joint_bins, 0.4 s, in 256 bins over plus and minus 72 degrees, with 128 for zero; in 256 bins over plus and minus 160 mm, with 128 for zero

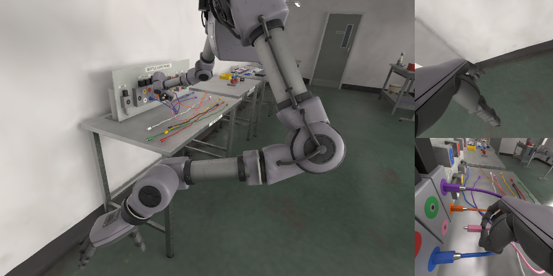R joints 1 39 62 0 -75 145, 326 -734 85, 32 -29 -90, -77 -63 -7, 0, tips 14 36 108, 21 52 110, 5 45 63, -12 43 56, -28 40 51. L joints -33 29 112 15 -40 16, 311 391 64, 0 0 -100, -100 0 0, 96, tips 15 12 123, 26 -105 124, 5 -106 125, -16 -106 122, -40 -102 103. Torso joints 643. Base. Camera 143 750 542, -8 -89 -45, -100 6 5

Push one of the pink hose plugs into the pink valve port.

130 128 125 128 130 127 0 127 122 131 129 133 132 128 128 128 128 128 129 128 128 128 128 128 128 128 128 128 255 128 128 128 128 128 128 128 128 128 128 128 128 128 128 128 128 128 128 128
